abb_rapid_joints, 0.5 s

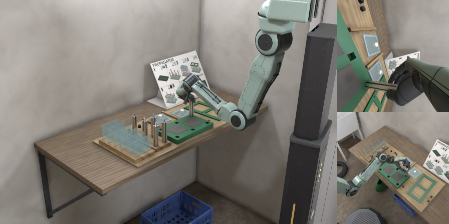R joints 17 12 100 -35 -68 -18, 598 -300 1007, -16 -68 -71, 97 -23 0, 15, tips 20 40 148, 30 74 150, 8 74 149, -14 51 68. Torso joints 770. Base. Camera -383 1640 1913, 46 -79 -41, -86 -50 0
MoveAbsJ [16.5,11.6,99.9,-34.7,-67.6,-18.3], vmax, fine, tool0;
g_MoveTo 15.0;
Set_thumb [20.0,39.9,148.1];
Set_index [30.2,74.1,149.8];
Set_middle [8.3,73.9,149.1];
Set_ring [-13.9,51.5,67.6];
Set_torso [769.9];
Set_base [0.0,0.0,0.0];

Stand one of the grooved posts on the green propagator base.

MoveAbsJ [17.0,11.1,99.0,-34.4,-65.8,-17.2], vmax, fine, tool0;
g_MoveTo 18.3;
Set_thumb [19.9,38.8,148.1];
Set_index [30.5,75.0,149.7];
Set_middle [8.2,75.9,149.2];
Set_ring [-14.1,50.6,68.3];
